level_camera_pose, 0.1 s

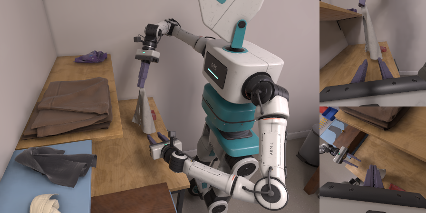R -79 464 885, -20 87 -45, -64 23 73, 2. L -8 662 739, -35 32 88, 93 0 37, 40. Base. Camera 1575, 1 55 83, 100 -3 0
R480616471480587455436523573002 L498666435465532588593500537040 B500500500

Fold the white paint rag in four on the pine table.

R480617471485587453428523565005 L498666435464532588593500538040
